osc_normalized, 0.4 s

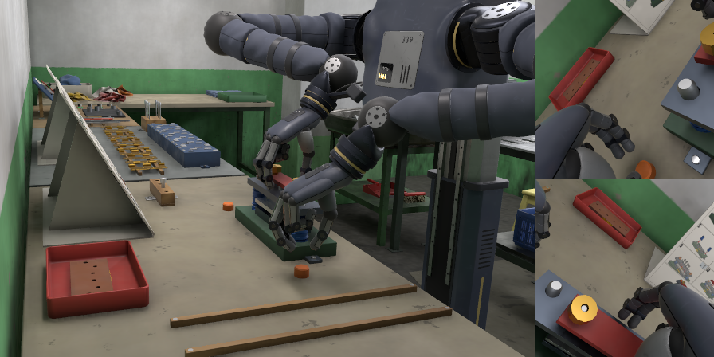R 396 40 108, 0 0 -100, 100 -9 0, 51, tips 15 16 124, 24 83 125, 6 80 125, -10 40 61, -22 40 55. L 466 224 55, 0 0 -100, -85 52 0, 22, tips 16 -31 122, 23 -67 124, 6 -68 124, -10 -40 65, -22 -39 59. Base. Camera 917 944 352, -46 -86 -23, -89 46 3

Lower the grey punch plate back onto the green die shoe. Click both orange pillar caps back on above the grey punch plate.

[0.033, -0.220, 0.314, 0.001, -0.004, 0.095, 0.05, 0.000, 0.000, 0.000, 0.000, -0.050, 0.000, -0.001, -0.035, 0.000, 0.000, 0.001, 0.017, 0.006, -0.004, 0.028, 0.000, 0.000, 0.000, 0.000, 0.000, 0.000, 0.26, 0.000, 0.000, 0.000, 0.000, 0.000, 0.000, 0.000, 0.001, -0.006, 0.000, 0.000, 0.000, 0.004, 0.006, -0.002, 0.000, 0.000, 0.000]
